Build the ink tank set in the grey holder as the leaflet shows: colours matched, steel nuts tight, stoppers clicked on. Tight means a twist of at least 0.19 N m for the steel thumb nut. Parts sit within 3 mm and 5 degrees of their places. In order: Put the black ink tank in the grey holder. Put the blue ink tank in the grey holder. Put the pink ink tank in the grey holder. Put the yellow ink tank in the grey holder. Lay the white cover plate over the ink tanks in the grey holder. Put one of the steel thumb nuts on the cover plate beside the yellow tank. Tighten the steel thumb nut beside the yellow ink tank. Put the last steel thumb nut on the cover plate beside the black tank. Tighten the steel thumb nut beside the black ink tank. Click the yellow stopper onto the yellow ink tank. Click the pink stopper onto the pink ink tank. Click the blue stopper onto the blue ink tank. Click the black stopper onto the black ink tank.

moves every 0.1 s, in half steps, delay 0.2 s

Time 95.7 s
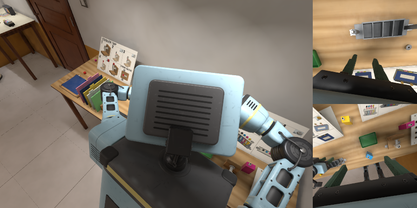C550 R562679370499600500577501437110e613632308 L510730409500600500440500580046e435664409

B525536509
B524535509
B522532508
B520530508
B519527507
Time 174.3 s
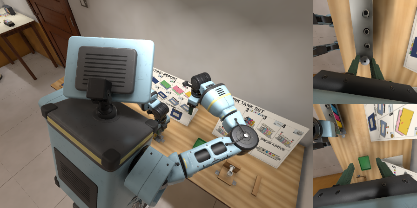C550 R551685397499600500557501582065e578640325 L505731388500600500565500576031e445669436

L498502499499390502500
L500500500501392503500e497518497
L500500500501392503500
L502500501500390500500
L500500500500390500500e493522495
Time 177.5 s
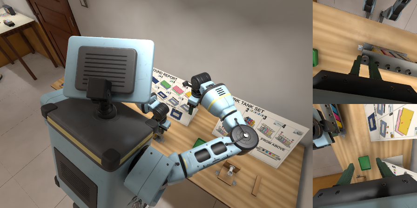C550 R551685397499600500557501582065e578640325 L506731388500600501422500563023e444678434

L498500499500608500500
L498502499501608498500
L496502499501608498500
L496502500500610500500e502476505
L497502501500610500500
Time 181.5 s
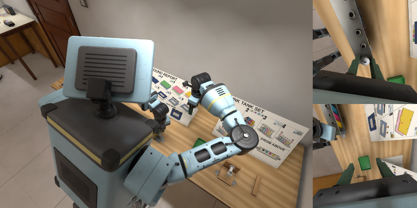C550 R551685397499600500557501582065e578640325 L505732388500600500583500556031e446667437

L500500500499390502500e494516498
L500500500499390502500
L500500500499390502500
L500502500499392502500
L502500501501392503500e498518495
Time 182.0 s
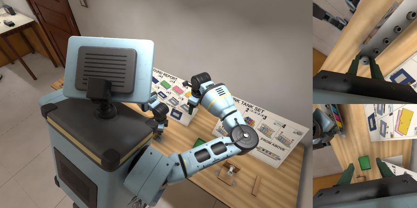C550 R551685397499600500557501582065e578640325 L505731388500600500506500600031e445671436

L502500501501390503500
L500500500500390500500
L498502499500390500500
L500500500499392502500e496522494
L500500500499392502500
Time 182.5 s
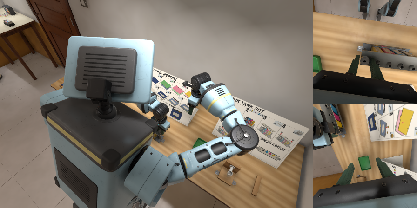C550 R551685397499600500557501582065e578640325 L505732388500600500418500558031e444678435

L500500500499390502500
L500500500500394500500
L500500500502410501500e495520490
L500500500499430502500
L502500501500460500500
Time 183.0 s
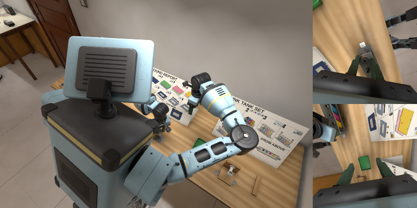C550 R551685397499600500557501582065e578640325 L505732388500600500407500463031e442685432

L500502500500486500500
hold
L500500500500500500488
hold
hold
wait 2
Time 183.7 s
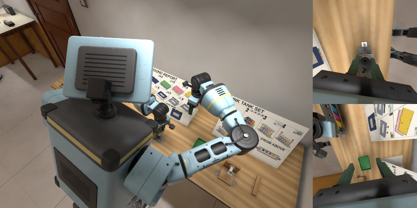C550 R551685397499600500557501582065e578640325 L505732388500600500419500441031e442687431

hold
hold
hold
L500500500500528500491
L500500500501558498500
L500500500501582498500e506472513
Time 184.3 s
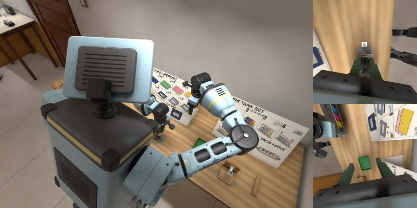C550 R551685397499600500557501582065e578640325 L505732388500600500419500441024e442687431

L500500500501600498504
L500500500501608498500
L500500500501608498500
L498500499501610498500e505470510
L498500499501610498500
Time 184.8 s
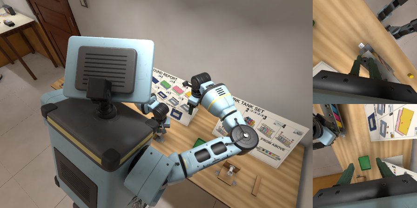C550 R551685397499600500557501582065e578640325 L505732388500600500403500524023e443680434

L498500499501610498500
L498500499501610498500
L498500499501608498500
L498500499500608500500e506474507
L498500499500610500500
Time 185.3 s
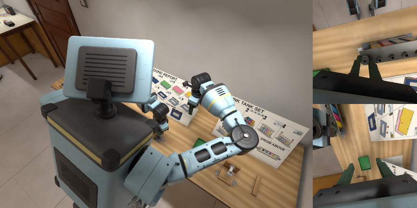C550 R551685397499600500557501582065e578640325 L506732388500600500469500595023e444674435

L497500501501610498500
L497500501501610498500
L497500501501610498500e503476503
L497500501501610498500
L497500501501610498500
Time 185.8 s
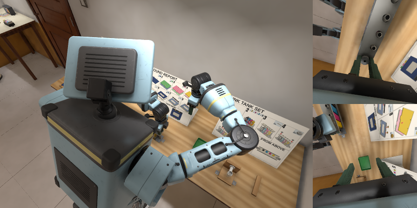C550 R551685397499600500557501582065e578640325 L506732388500600500556500583023e445669436

L497500501503610499500
L497500501503608499500
L497500501501610498500e504480501
L497500501501610498500
L499500502501610498500
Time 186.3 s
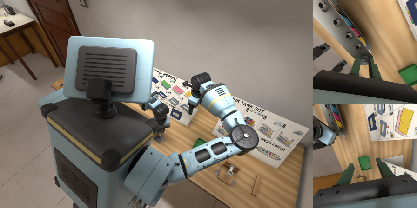C550 R551685397499600500557501582065e578640325 L505732388499600500599501486023e447664437

L499500502499610497500
L500500500499610497500e502484501
L500500500500608496500
L500500500500608496500
L500500500501606498500
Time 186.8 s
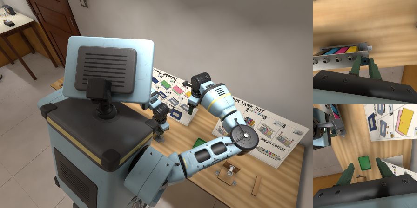C550 R551685397499600500557501582065e578640325 L505732388499600500549500413023e448661436

L500500500501592498500
L500500500501572498514e502490501
L500500500500542500508
hold
hold
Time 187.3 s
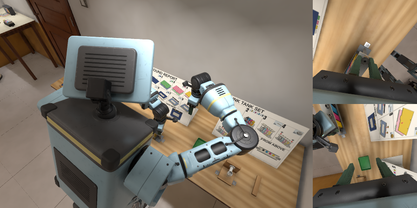C550 R551685397499600500557501582065e578640325 L505732388500600500464500407025e448658436

L500500500500494500500
L498500499500472500500
L498500499500446500500
L500500500500420500500
L500500500499400502500e497506501
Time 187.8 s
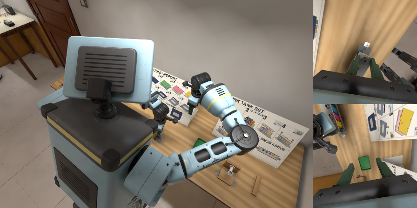C550 R551685397499600500557501582065e578640325 L505732388499600500466500406031e448658436

L500500500499392502500
L502500501499390502500
L500502500499390502500
L500500500501390503500e498510499
L500500500501392503500
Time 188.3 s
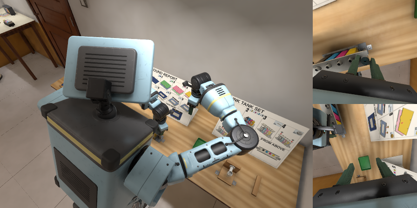C550 R551685397499600500557501582065e578640325 L505732388500600499552500414031e447661437

L502500501499392502500
L500502500499390502500e497512501
L500500500501390503500
L500498500501392503500
L500498500499390502500
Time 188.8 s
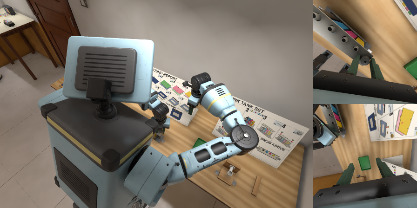C550 R551686397499600500557501582065e578640325 L505732388500600500600500509031e447665437

L500502500499390502500
L500502500500392500500e496514499
L500500500501390503500
L500498500499390502500
L500500500499390502500
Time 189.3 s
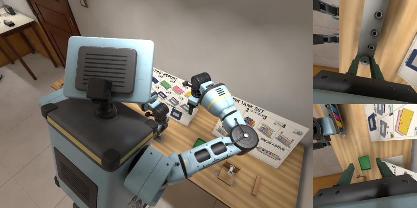C550 R551685397499600500557501582065e578640325 L505732388500600500554500584031e445669437

L499502502499390502500e495518496
L500500500499390502500
L500500500499392502500
L500500500499392502500
L500500500501390503500e496522494
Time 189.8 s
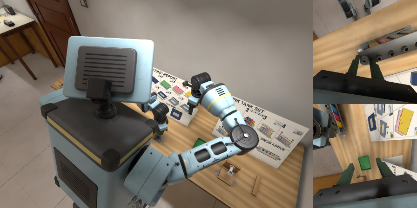C550 R551685397499600500557501582065e578640325 L505732388500600500448500585031e444676435

L500500500502390501500
L502500501500392500500
L500500500499392502500e495526492
L499500502499394502500
L500502500500408500500
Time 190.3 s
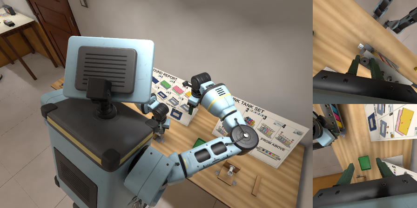C550 R551685397499600500557501582065e578640325 L505732388500600500401500511031e443682433

L500500500500428500500
L500500500500460500500
hold
hold
L500500500500500500487
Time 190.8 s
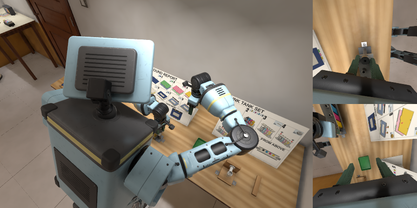C550 R551685397499600500557501582065e578640325 L505732388500600500418500442031e441687431

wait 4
L500500500500500500491
hold
hold
L500500500500528500504e504486506
L500500500500558500500
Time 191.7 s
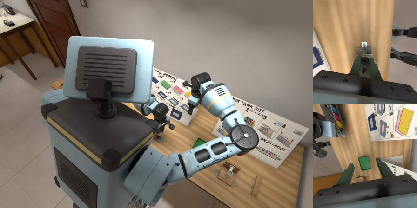C550 R551685397499600500557501582065e578640325 L505732388500600500419500441023e441688431

L500500500500582500500
L500500500501600498500
L500500500501608498500e507468511
L498500499501608498500
L498500499501610498500
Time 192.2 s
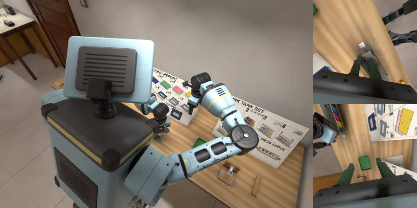C550 R551685397499600500557501582065e578640325 L505732388500600500400500494023e443683433

L498500499501610498500
L496500499501610498500e505472508
L496500499501610498500
L496500499500610500500
L496500499500610500500
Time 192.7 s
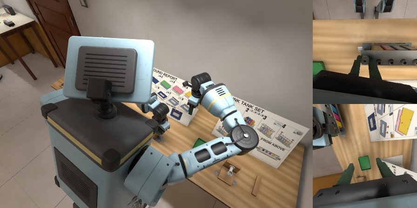C550 R551686397499600500557501582065e578640325 L506732388500600500442500582023e444675435

L496500500501608498500e505476504
L496500500501608498500
L496500500500610500500
L496500500502610501500
L496500500503610499500e506478502
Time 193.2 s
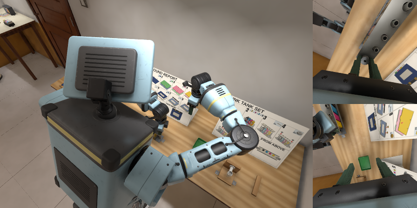C550 R551685397499600500557501582065e578640325 L506732388500600500548500588023e445669436

L497500501501608498500
L497500501501608498500
L497500501501610498500
L497500501501610498500e504480501
L497500501501610498500
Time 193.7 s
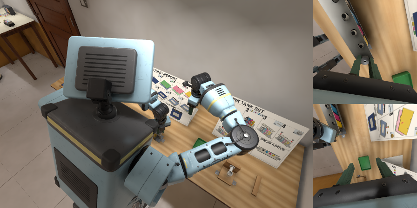C550 R551685397499600500557501582065e578640325 L505732388500600499599500516023e446665437

L497500501501608498500
L499500502501610496500
L499500502501610496500e502484501
L500500500499610497500
L500500500501610498500
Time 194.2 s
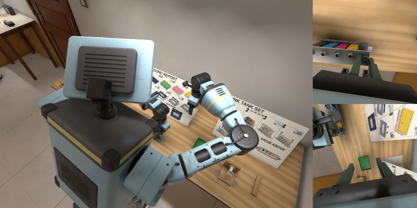C550 R551685397499600500557501582065e578640325 L505732388499600500565500424023e448661437

L500500500501606498500
L500500500499590497500e503488499
L500500500498572499514
L501500498500540500508
L501500498500514500500
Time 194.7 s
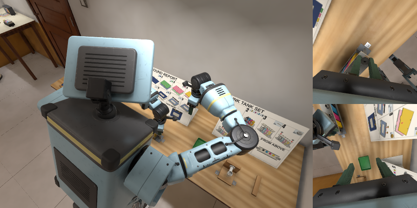C550 R551685397499600500557501582065e578640325 L505732388499600500475500403023e448658436

L500500500
L500500500500496500500
L500500500500474500500
L500500500500448500500
L498500499500422500500
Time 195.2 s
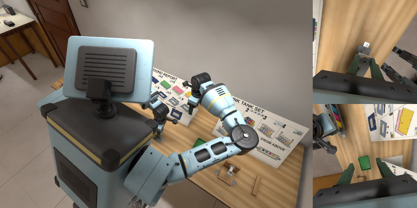C550 R551685397499600500557501582065e578640325 L505732388499600500459500409031e449658436

L498500499499406502500e497506501
L499500502499398502500
L501500503499396502500
L500500500499398502500
L500500500501396503500e500508500
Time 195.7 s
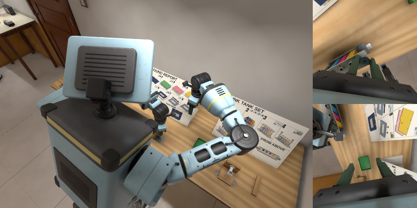C550 R551685397499600500557501582065e578640325 L505732388500600500530500404031e448660437

L500500500501396503500
L500500500501396503500
L500500500500398500500
L500500500500398500500e496512500
L500500500499396502500
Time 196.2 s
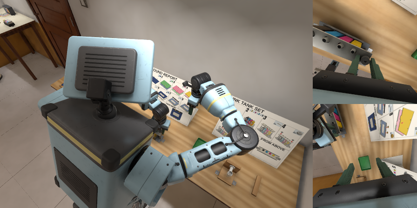C550 R551685397499600500557501582065e578640325 L505732388499600500595501470031e447663437

L502500501499396502500
L502502501499396502500e498514499
L500500500499396502500
L500500500499398502500
L500500500499398502500
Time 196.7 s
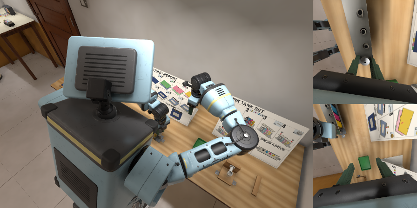C550 R551686397499600500557501582065e578640325 L505732388500600500573500568031e446668437

L500500500499398502500e497516497
L500500500499396502500
L500502500501396503500
L500500500499396502500
L500500500499396502500e495518496
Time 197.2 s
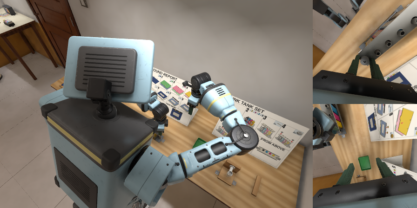C550 R551685397499600500557501582065e578640325 L505732388500600500487500599031e445673436

L499500502499398502500
L500500500499398502500
L500500500500400500500
L500500500502412501500e498516495
L500500500501432503500
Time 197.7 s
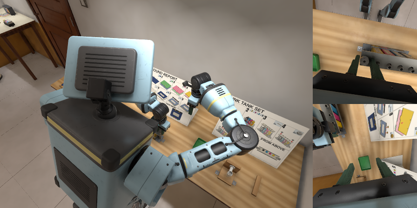C550 R551685397499600500557501582065e578640325 L505732388500600500411500546031e443680434

L500500500500462500500
hold
hold
L500500500500502500489
hold
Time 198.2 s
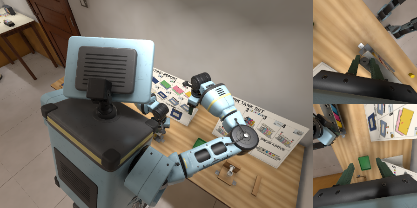C550 R551685397499600500557501582065e578640325 L505732388500600500400500507031e443681434

hold
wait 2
L497500501499500502493
L497500501499500502504
hold
hold
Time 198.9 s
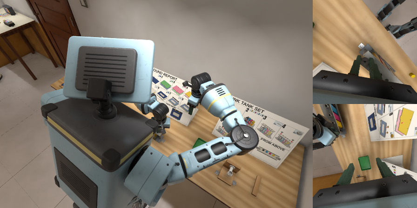C550 R551685397499600500557501582065e578640325 L505732388500600500400500507024e443681434

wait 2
L497500501500524500492
L497500501500554500500
L498500499500580500500
L498500499501596498500e506472507
L498500499501604498500
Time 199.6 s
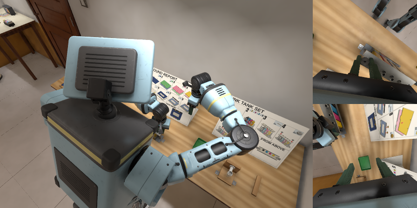C550 R551685397499600500557501582065e578640325 L505732388500600500405500532024e443680434

L498500499501606498500
L498500499501606498500
L497500501501606498500e506476507
L497500501501606498500
L497500501500606500500
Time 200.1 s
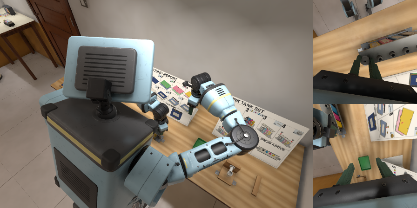C550 R551685397499600500557501582065e578640325 L506732388500600500471500596024e444674435

L497500501500606500500
L500500500501606498500e506476502
L498500499501604498500
L498500499501604498500
L498500499501604498500
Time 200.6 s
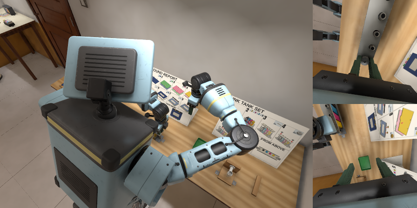C550 R551685397499600500557501582065e578640325 L505732388500600500563501578023e446669437

L498500499501604498500e504480501
L499500497501604498500
L499500497501604498500
L499500497499604497500
L497500497499604497500e501486503
